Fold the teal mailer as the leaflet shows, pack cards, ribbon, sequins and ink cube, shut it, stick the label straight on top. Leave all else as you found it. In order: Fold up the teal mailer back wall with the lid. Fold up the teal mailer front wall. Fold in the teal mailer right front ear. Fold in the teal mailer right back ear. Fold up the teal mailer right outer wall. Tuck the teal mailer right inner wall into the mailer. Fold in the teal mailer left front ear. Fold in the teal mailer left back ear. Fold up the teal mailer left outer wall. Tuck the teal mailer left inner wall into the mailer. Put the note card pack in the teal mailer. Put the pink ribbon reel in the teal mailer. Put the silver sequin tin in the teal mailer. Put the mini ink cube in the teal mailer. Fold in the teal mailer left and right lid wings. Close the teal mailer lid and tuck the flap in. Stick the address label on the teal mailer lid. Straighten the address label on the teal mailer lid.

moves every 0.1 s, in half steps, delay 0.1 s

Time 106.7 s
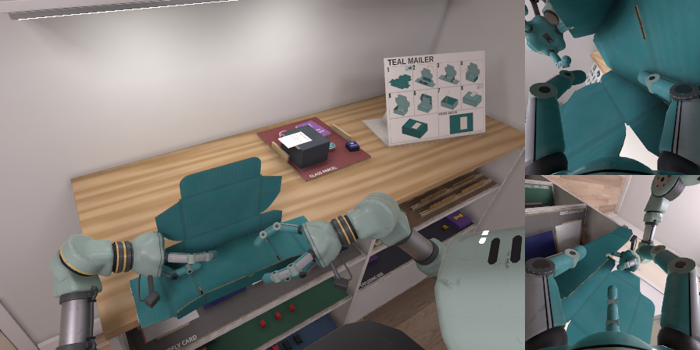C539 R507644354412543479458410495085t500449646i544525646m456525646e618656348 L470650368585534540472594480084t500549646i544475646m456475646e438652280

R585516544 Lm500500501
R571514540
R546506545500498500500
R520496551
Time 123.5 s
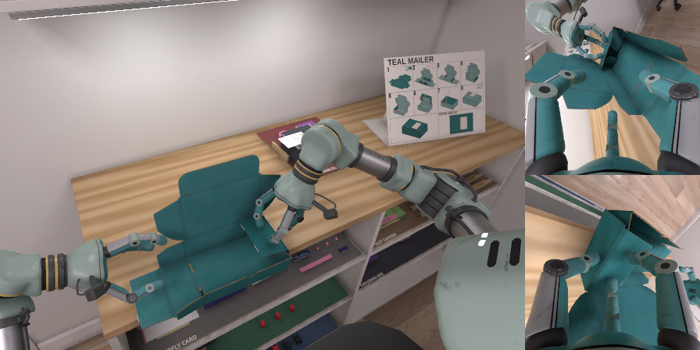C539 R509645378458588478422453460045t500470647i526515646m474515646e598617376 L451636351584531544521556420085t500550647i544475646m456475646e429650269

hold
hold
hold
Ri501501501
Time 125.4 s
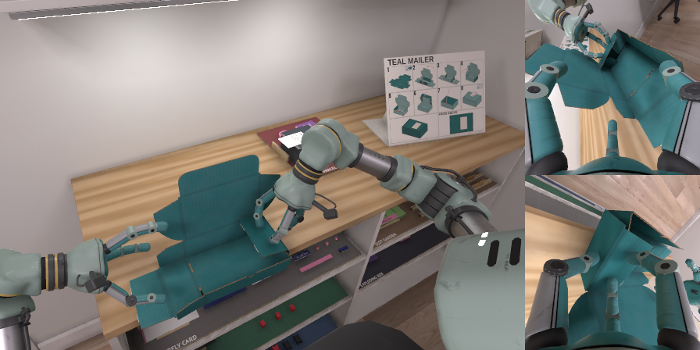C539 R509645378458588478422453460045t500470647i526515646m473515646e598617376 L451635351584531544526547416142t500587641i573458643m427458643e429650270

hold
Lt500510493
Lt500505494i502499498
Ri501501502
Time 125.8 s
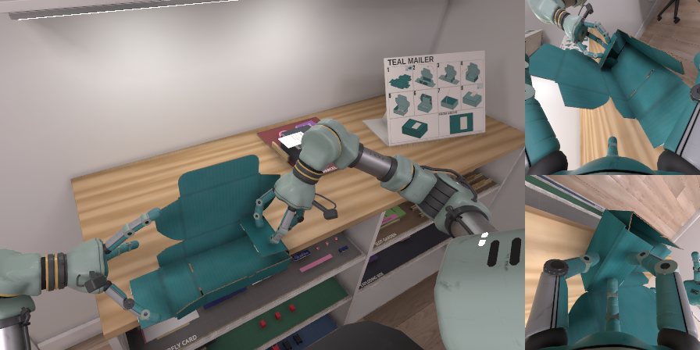C539 R509645378458588478422453460045t500470647i526515646m473515647e598617376 L451635351584531544526547416142t500608629i595445629m406446630e429650270

Rm498498501 Lt500500499m499499499
L510498501
L525500509498500501500
L548502519497500504500
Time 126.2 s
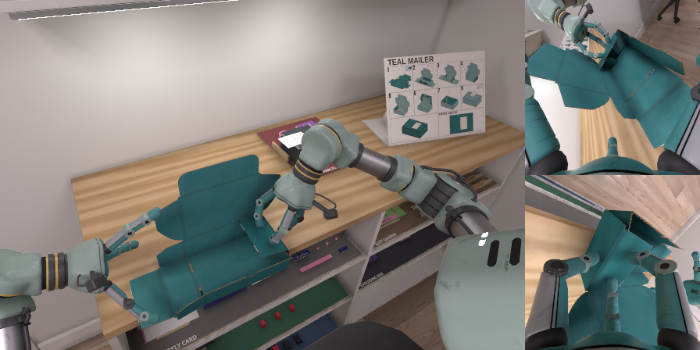C539 R509645378458588478422453460045t500470647i526515647m473515647e598617376 L452635351584531544526547416142t500609627i596445629m405445629e429650270

Ri502501501 L566504527497500506500
L578504532497500506500
L580504533497500506500
L577506530497498506500
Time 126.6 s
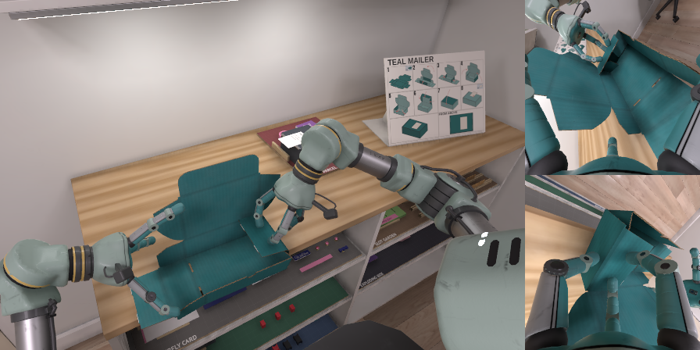C539 R509645378458588478422453460045t500470647i527515647m474515647e598617376 L462636355583534543525547415142t500609627i596445629m405445629e433652273

Rm497497500 L566512527
L551518522
Ri501500501 L538520518
L526518510e523510512
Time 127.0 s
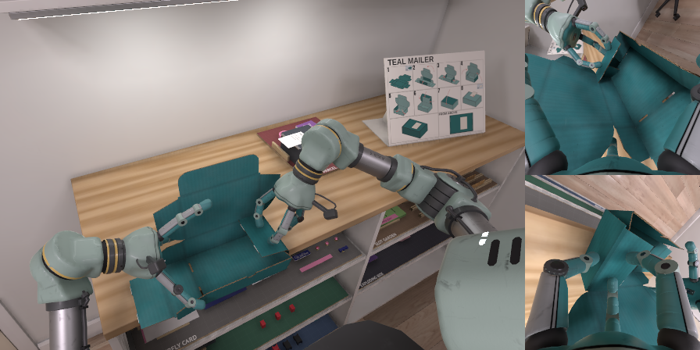C539 R509645378458588478422453460045t500470647i527516647m474515647e598617376 L471638359582537543524546415142t500609627i596445629m405445629e438655277

L515510506e517506509
hold
hold
hold
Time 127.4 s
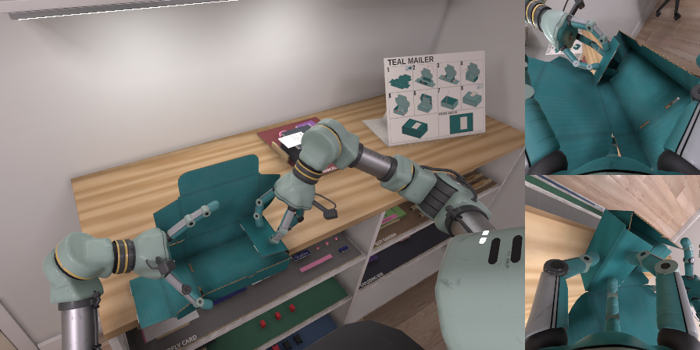C539 R509645378458588478422453460045t500470647i527515646m473515646e598617376 L474640361582537543524546415142t500609627i596445629m405445629e441656278

L500500500t500496504i496503503m504502503
L498500501t500488510i488507508m512507508
L497500499i489507508m511507508
L496500500t500487510i489506508m511506508
L496502500t500487509i489506509m510506509
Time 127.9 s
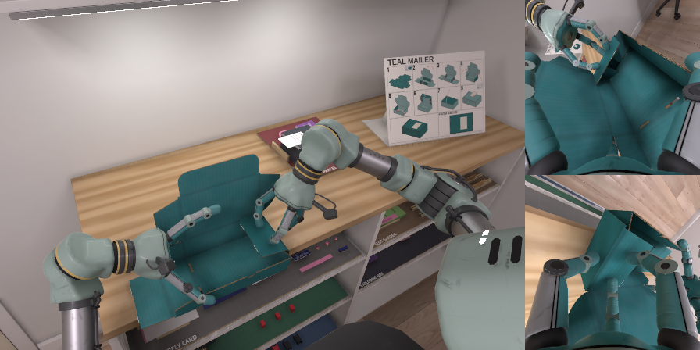C539 R509645378458588478422453460045t500470647i527515646m473515646e598617376 L474640361582537544525546415142t500602634i588449634m412449634e441656278

Lt500496502i495502503m505503503
Rm498498501 L498502501501500502500t500488505i484509507m517511508
L499502503t500477508i470517508m531520511
L498502501t500474509i467519507m534521510
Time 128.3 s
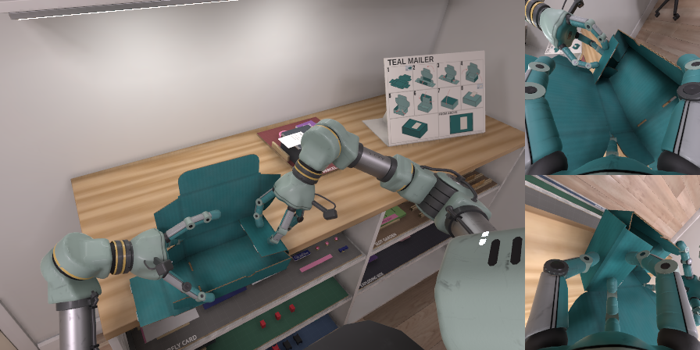C539 R509645378458588478422453460045t500470647i526515647m473514646e598617376 L473641361582537543524546414142t500595638i575456643m420453639e441656278

Ri499500500 L499500498t500477507i474515504m530517507
Ri499500499m499500501 L499498498t500476508i486508504m525518508
Rm499501501 L499498498t500485507i505498503m511515507
L497500499t500490505i514492501m504515505
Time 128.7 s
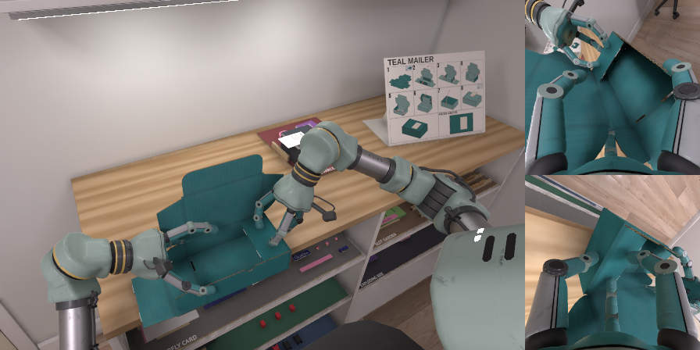C539 R509647378458588479421453460046t500468647i527516647m473514647e598618376 L473641361582538543524546414123t500582645i542475651m436455646e440656278

R498500497500500500500 Lt501493503i516491498m501513503
R497502495504500491500 Lt501493502i514492497m499511502
R495506491510498481500t500502499m500500499 L500500500t501494502i511494497m499508502
R491512489516498468500m501500499 Lt501495502i509495497m499506501
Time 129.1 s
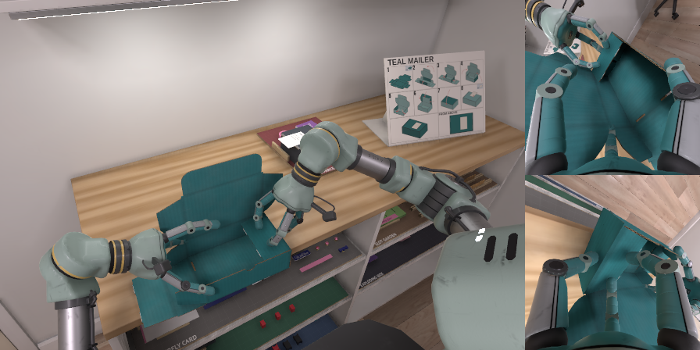C539 R509647378459589480421454459047t500468647i527515647m472515648e598617376 L472641361582538543523546414139t500584645i558467651m431456646e440656278

R490516487522498458500t500502499m502500499 Lt501497502i506496498
R489518488524500452500t500502500 Li505497498m501505501
R490520490524500450500t500501500i499499500 Lt500497501m501504501
R491518492521500456500t500505499i494496498m506497498
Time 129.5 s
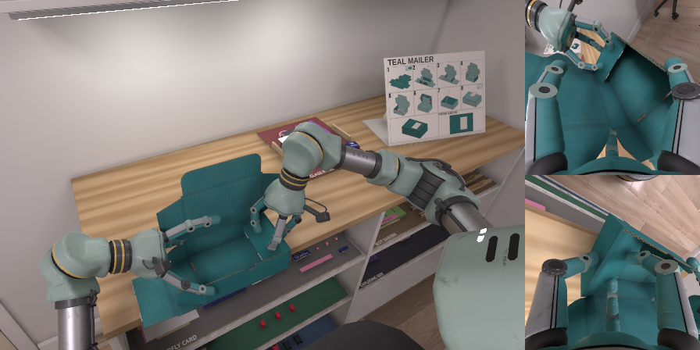C539 R508649377477597489414475455046t500469646i526516646m473516647e589610378 L472641361582538543523546414142t500585645i567461648m428457646e440655278

R492514493517500465500t500509497i489493496m511494496 Lt500497501i502499499
R495508496512500477500t500510497m511494496
Rt500507498i495496498m505497498 Lt500498501m501503501
Rt500504499i501500501m498500501
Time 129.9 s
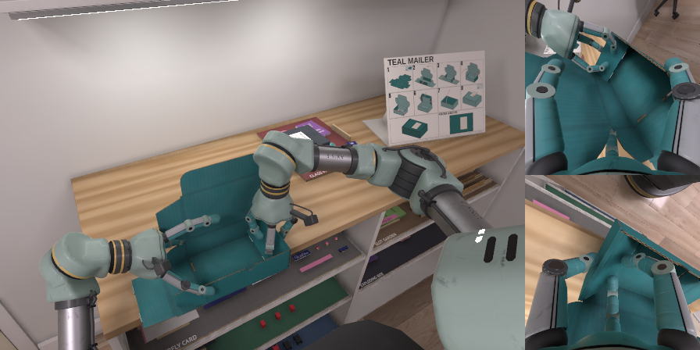C539 R508652377498600499411498454033t500470646i518511644m481511643e579603379 L472641361582538543524546414142t500585645i569460647m428456645e440656278

Rt500502500i504502502m495502502
Rt500501500i505502502m494503502
Rt500501500i505502502m495502502
Rt500501500i504502501m496502501
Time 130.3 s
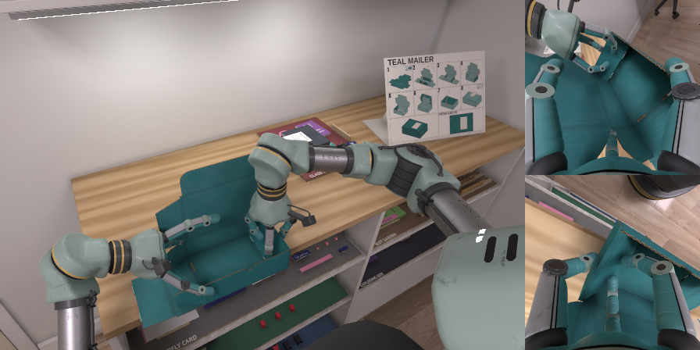C539 R508652377500600501411501454036t500470646i520512645m479513645e577602379 L472641361582538543524546414142t500585645i570460647m428456645e440656278

Rt500501500i504501501
hold
Rt500501500m498501501
hold
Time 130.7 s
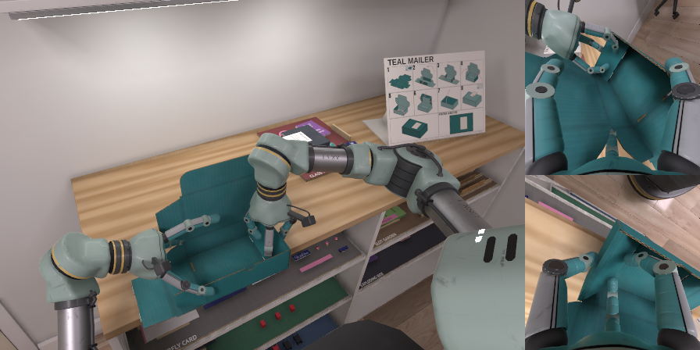C539 R508652377500600501411501454042t500469647i523514646m476514646e577602379 L472641361582538543524546414142t500585645i570460647m428456645e440656278

R503502498t500508497i493495497m508495497
R507508501t500518493i481488491m520488490
R511512503t500527488i471483482m530483482
R511514503t500525488m523486485
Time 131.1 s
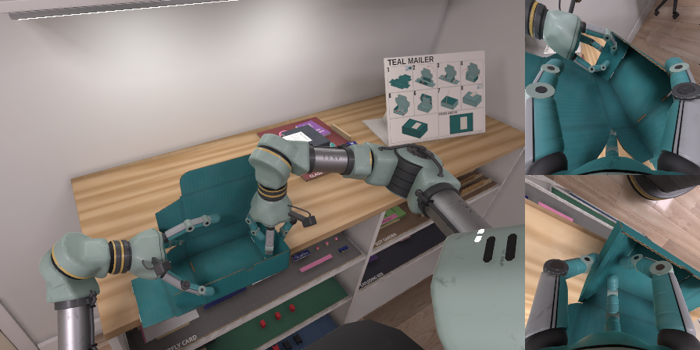C539 R508653377500600500411500454021t500474645i512508641m487508641e578602379 L472642361582538543524546414142t500585645i570460647m427456645e440656278

R511514503t500523489i485490490m515491491
R508510502t500517493i486494493m513494494
R508512502
R508514502t500518492i484491490m515491491
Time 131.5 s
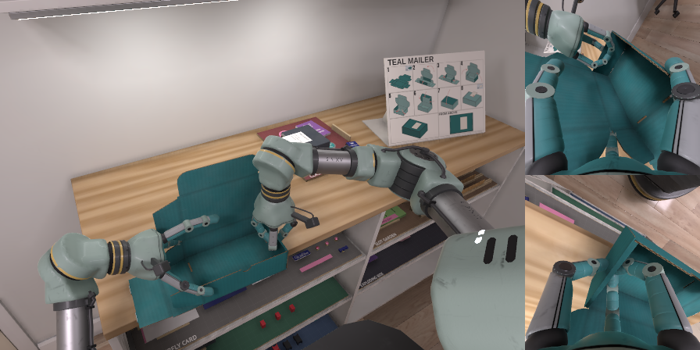C539 R510654378500600500411500454002t500485642i505503637m495503637e579603379 L472642361582538543524546415142t500585645i570460647m426456644e440656278

R508516502t500521490i480488487m519489488
R509516504t500521490i479487486m520488487
R511520503t500521489m520487486
R511522503i479486483
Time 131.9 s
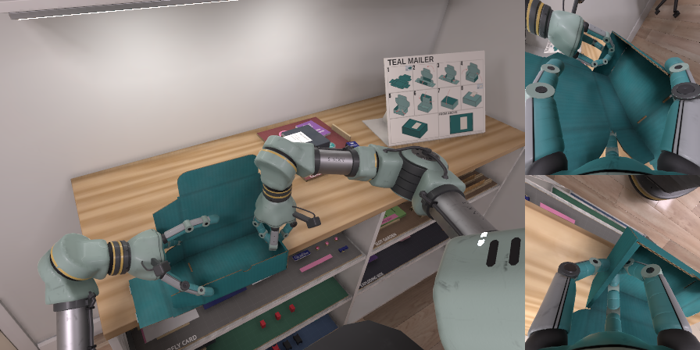C539 R510654378500600501411500454001t500489643i505505641m495505640e580603379 L472642361582538544524546415142t500585645i570460647m426456644e440656278

R511524503i478485482m521485483
hold
hold
hold
hold
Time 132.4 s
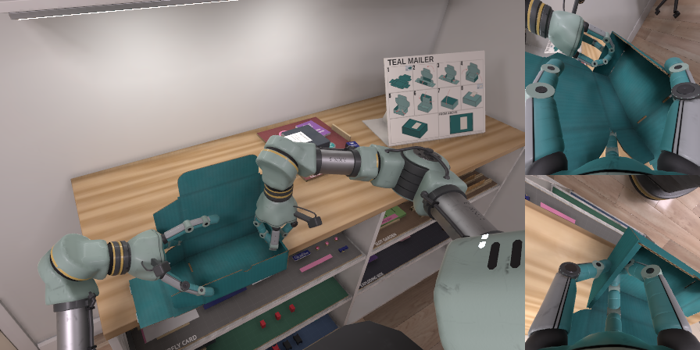C539 R511654378499600501411500454001t500490642i505506641m495506641e581603379 L472642361582538544524546415142t500585645i570460647m426456644e440656278

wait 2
Lt500498501m502502502
Lt500499500m501501500
Lt500501500i501499500m500500499
Lt500503499i502499499m498500499
Lt500504498i503498498m497499498
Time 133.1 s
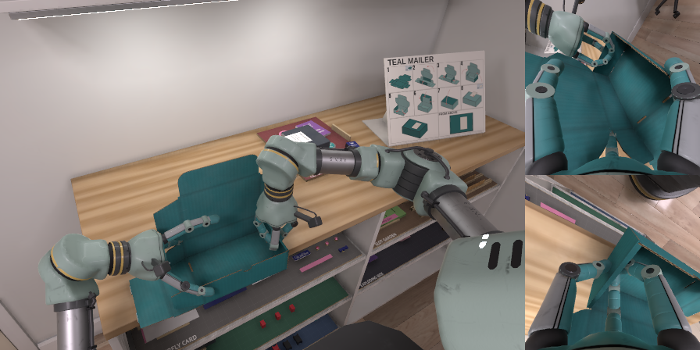C539 R511654379499600501411500454001t500490642i505506641m495507641e581603379 L472642361582538544524546415142t500585645i570459647m425455643e440656278

Lt500505497i505497497m496499498
Lt500513490i512493491m488495490
Lt500519484i519489486m478490482
Lt500514488i516491488m478490481
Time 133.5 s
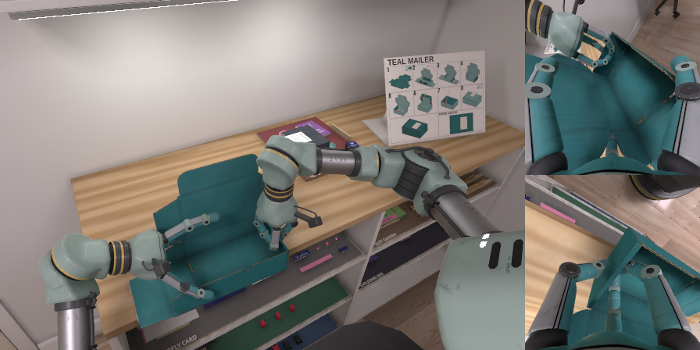C539 R511654379499600501411500454001t500490642i505507642m495507641e581603379 L472642361582538543524546415142t500593640i576456643m420452640e440656278

Lt500506494m487494489
Lm494497495
Lt500499500m498498498
Lm500499500
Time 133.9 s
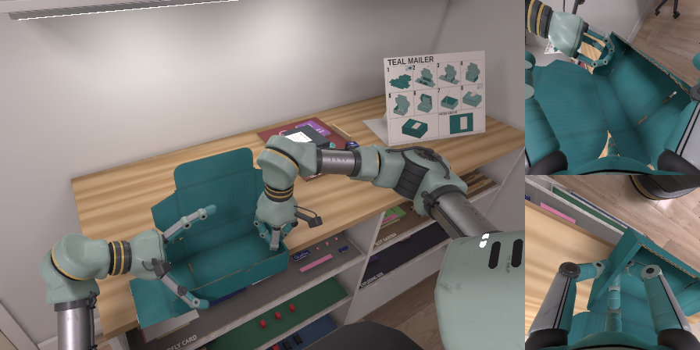C539 R511654379499600501411500454001t500490642i505507642m495507641e581603379 L472642361582537543524546415142t500606629i592447632m404445629e440656278

Lt500500501
Lm501501501
hold
L500498500
L494494497
L487490493
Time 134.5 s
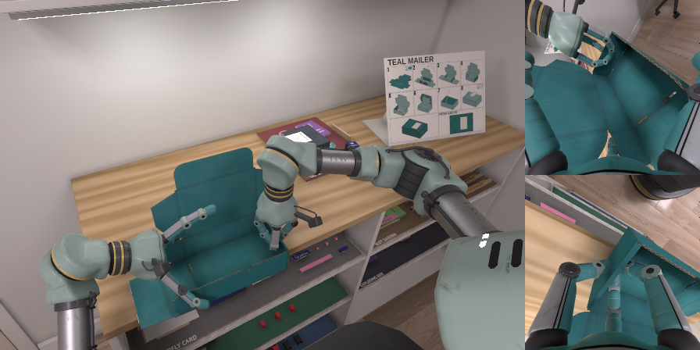C539 R511654379499600501411500454001t500490642i505507642m495507641e581603379 L472642361582537543524546415142t500606630i592447631m405445629e440656278

L478484489
L471482484500502500500m502501502
L455478477501502497500m503501502
L441478469502502495500
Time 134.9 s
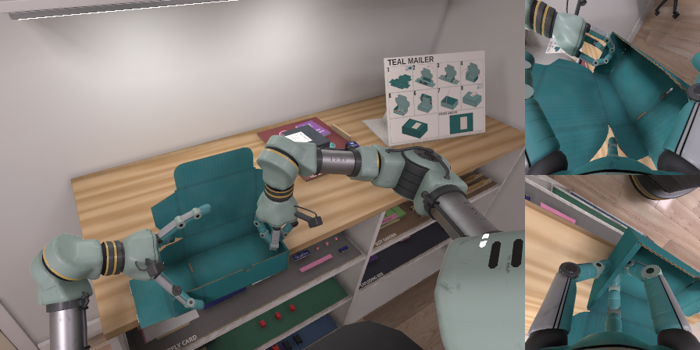C539 R511654379499600501411500454001t500490642i505507642m495507641e581603379 L469640360582537543524546415142t500606630i592447631m405445629e438655277

L426476462504500491500
L422476459504500491500
L428480462505500493500
L445484471503500494500
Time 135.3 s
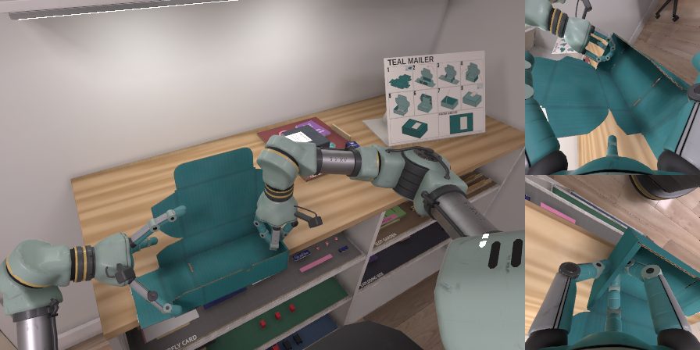C539 R511654379499600501411500454001t500490642i505507642m495507641e581603379 L459636354584534543525547415142t500606630i592447631m408446631e432652273

L467490482
hold
hold
hold
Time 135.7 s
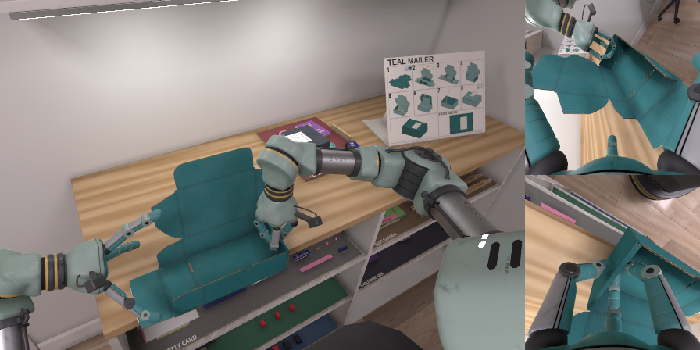C539 R511654379499600501411500454001t500490642i505506642m495507641e581603379 L451634350585530544527547416142t500606630i592447631m408446631e428650269

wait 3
L504498503
hold
hold
L504498503
hold
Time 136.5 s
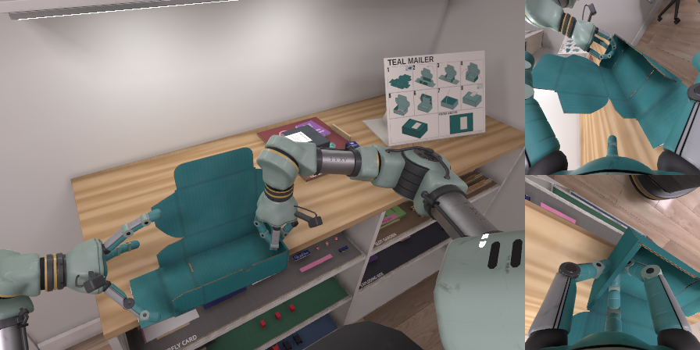C539 R511654379499600501411500454001t500490642i505506642m495507641e581603379 L451634351585530544527547416142t500606630i592447631m408446631e428650269

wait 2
Lt500499500
Lt500496503i497502503m503502503
Lt500488510i490506509m510506509
Lt500481514i483510513m517510513
Lt500481513i483510512m518511512
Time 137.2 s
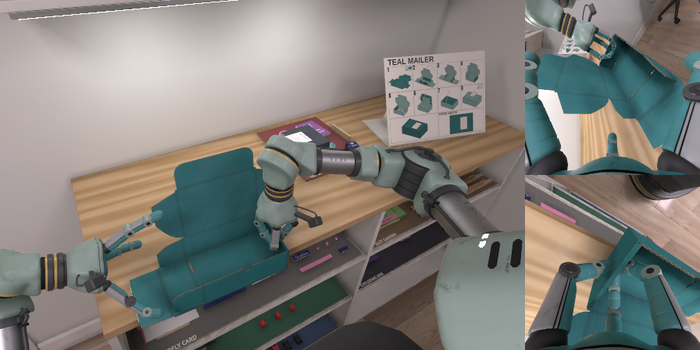C539 R511654379499600501411500454001t500490642i505506642m495507641e581603379 L451634351585531544527547416142t500598636i586450637m413450636e428650269

Li488507508
Ri479484482m520484483
Ri480484482m519484483 Lt500498501
hold
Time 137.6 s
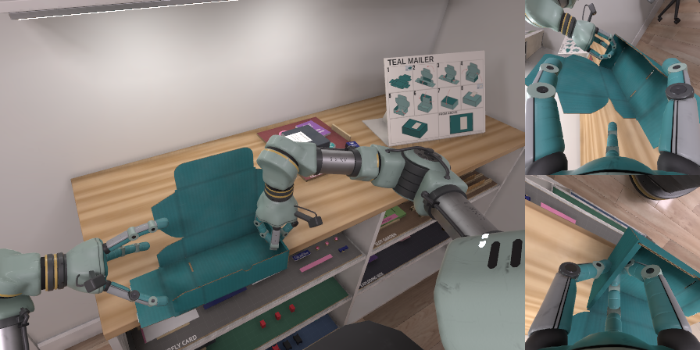C539 R511654379499600501411500454001t500490642i505506642m495506641e581603379 L451634351585530544527547416142t500582647i572459647m429459646e428650269

L503498501503500501500t500495500i495503500m506503501
L499492498514504504500t500488500i489506500m512507501e503500505
Rm520484483 L498486497530510508500m510506500
Ri479484482 L494476494552516514500t500497501i498501501m504502501
L491466492569520521500t500489502i485509503m516509502
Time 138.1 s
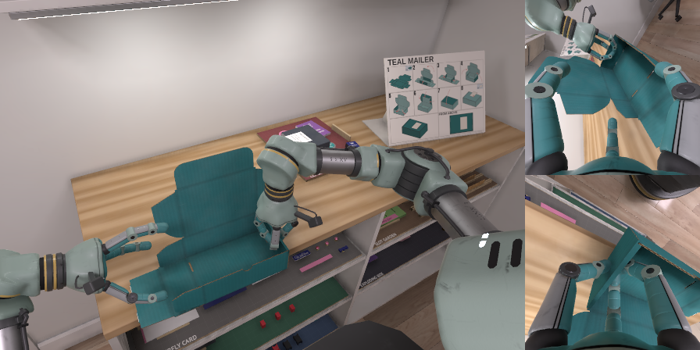C539 R511654379499600501411500454001t500490642i505506641m495506641e581603379 L451634350585529544524553418126t500571647i562464647m439465647e429650269

L487460489585522525500t500500499i498501499m501500499
Ri478484482m521484483 L487456489594520528500t500501498i501499498
L489458488590518525500t500499499i499501499m502501499
L492464491579514522500t500500499i503499499m496498500e498500501
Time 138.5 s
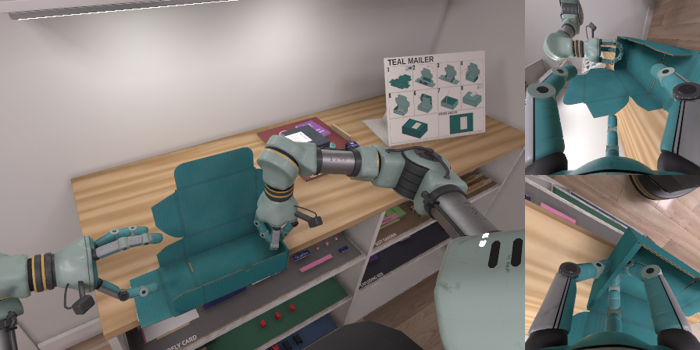C539 R511654379499600501411500454001t500490642i505506641m495506641e581603379 L450629349586523545510579440114t500567648i555468648m446468648e427649268

L494474494552510514500i502499499
L499486498530506508500t500502500
L500494500511502503500
Lm500500499
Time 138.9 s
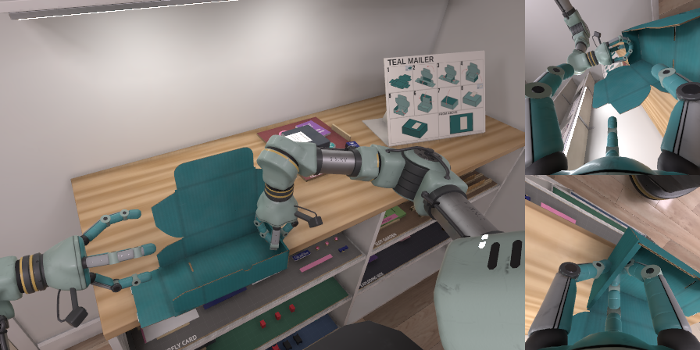C539 R511654379499600501411500454001t500490642i505506642m495507641e581603379 L448624348588514546497597475120t500568646i559466647m441466647e427649268

L503498501
hold
L515500506504500500500
L533502514511502499500
L560506526520502495500
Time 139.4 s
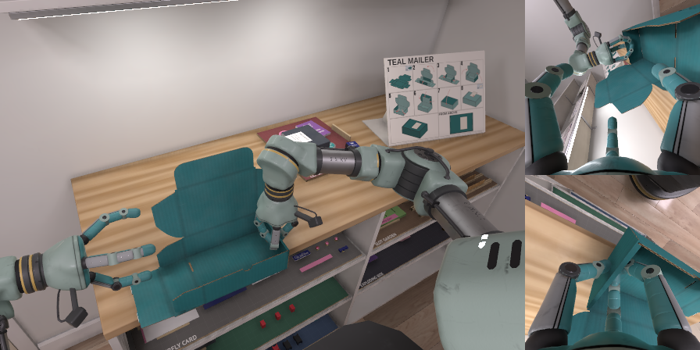C539 R511654379499600501411500454001t500490642i505506642m495507641e581603379 L448623348588514546496598478122t500569647i560466647m441466646e427649268

L586510539531502494500
L608512549531502494500
L625508558527500494500e595552550
L635504564519500496500e596542556
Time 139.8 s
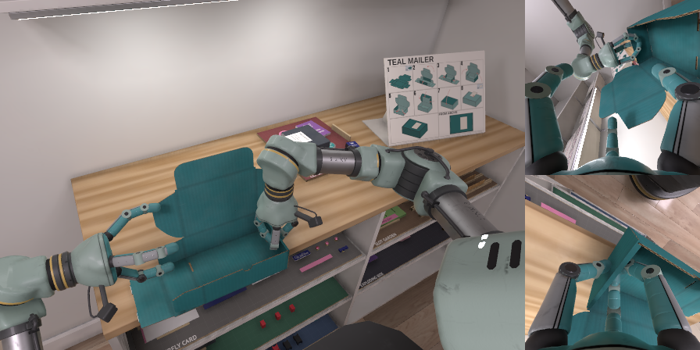C539 R511654379499600501411500454001t500490642i505506642m495507641e581603379 L459625353589505546499600492122t500569647i560466647m441466646e435656271

L639502568e596532561
L638500569e589520560
L631500566e584512556
L622500562
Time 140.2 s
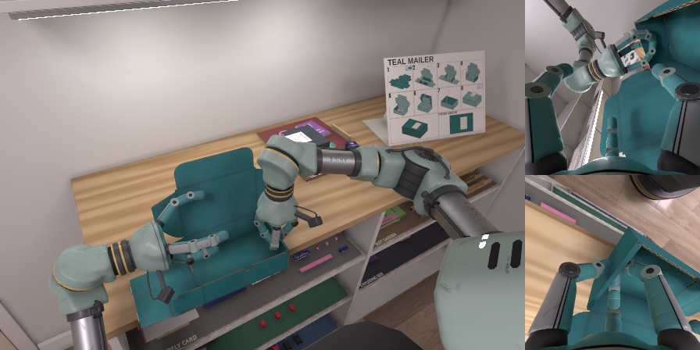C539 R511654379499600501411500454001t500490642i505507642m495507641e581603379 L477625362589500546500600500122t500569647i560466646m441466646e450662280

L613500558
L606502553
L600502551
L587502545
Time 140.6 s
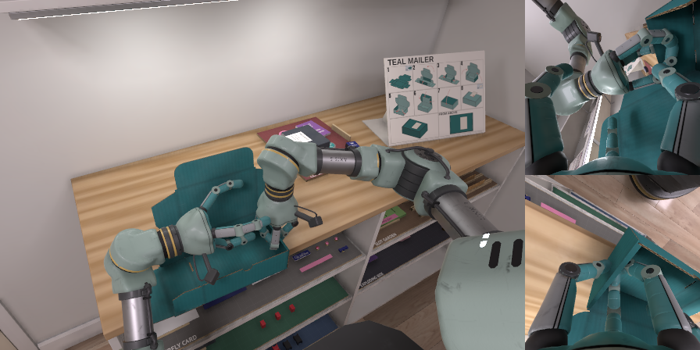C539 R511654379499600501411500454001t500490642i505507642m495507641e581603379 L499626373589500546500600500122t500569647i560466646m441466646e462662288

L573500537
L549500525
L527500512
L512500505
